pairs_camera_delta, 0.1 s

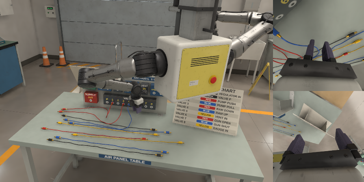R 492 -326 1430, -2 90 43, 91 -16 39, 94. L 4 130 1431, 8 86 50, 62 35 -70, 26. Base. Camera 828, 3 -90 -43

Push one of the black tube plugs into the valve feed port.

R: position x=+0 y=+0 z=+0 | L: position x=+19 y=+12 z=-13 rotation rx=-0.8 ry=+8.0 rz=+4.2 | base forward=+0 left=+0 turn_left=+0.0
